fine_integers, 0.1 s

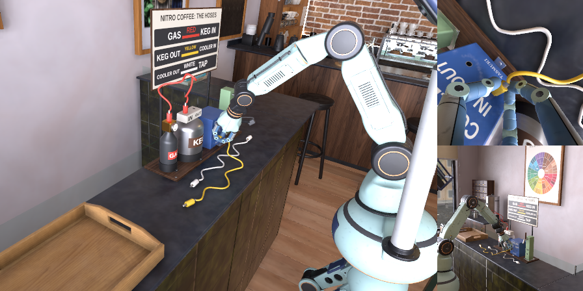R 563 -27 983, 38 -21 -90, -16 94 -29, 7, tips 0 -24 145, 5 1 146, -6 2 147. Base. Camera 100 996 1538, 37 -81 -46, -88 -46 9
56297,-2653,98261,-3071,27337,-3677,740,0,-2426,14512,459,103,14638,-573,217,14684,0,0,0

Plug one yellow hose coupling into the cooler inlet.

56176,-2622,98211,-3067,27355,-3666,2000,0,-1273,13960,-1591,-949,12937,1530,-884,12981,3,-2,-1
